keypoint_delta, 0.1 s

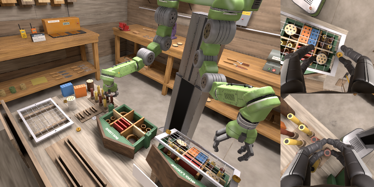R -162 672 938, -1 87 50, 100 0 2, 0, tips 18 -7 146, 18 6 146, -18 16 147, -18 -16 147. L 389 520 384, 0 100 0, 90 0 -44, 70, tips 19 43 147, 18 -43 147, -18 -43 147, -18 43 147. Base. Camera 1581, 4 57 82, 100 -7 0

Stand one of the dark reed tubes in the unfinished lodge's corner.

R500492499t500502499i500496498m500495498r500505498 L500500500t500500500i500500500m500500500r500500500 B500500500
